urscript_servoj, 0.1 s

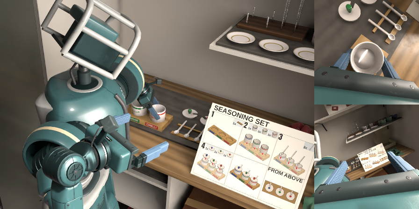R joints 49 48 31 132 -62 89 19, 278 -225 570, 45 88 -15, 88 -47 -11, 110. L joints -52 11 70 111 -105 70 -45, 104 573 70, 55 9 -83, 18 -98 2, 74. Torso joints 502. Base. Camera 476 -875 1089, -21 81 -55, 96 28 4
servoj([0.8489, 0.8384, 0.5366, 2.3071, -1.0744, 1.5572, 0.3372]) # right
rq_move(0) # right
servoj([-0.9048, 0.1975, 1.2143, 1.9355, -1.8282, 1.2148, -0.7852]) # left
rq_move(83) # left
set_torso([0.502])
set_base([0.000, 0.000, 0.0000])

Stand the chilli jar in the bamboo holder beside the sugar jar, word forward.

servoj([0.8508, 0.8393, 0.5335, 2.3075, -1.0753, 1.5556, 0.3379]) # right
servoj([-0.8720, 0.1891, 1.2233, 1.9268, -1.8499, 1.2387, -0.7976]) # left
rq_move(107) # left
set_base([0.000, 0.000, -0.0004])
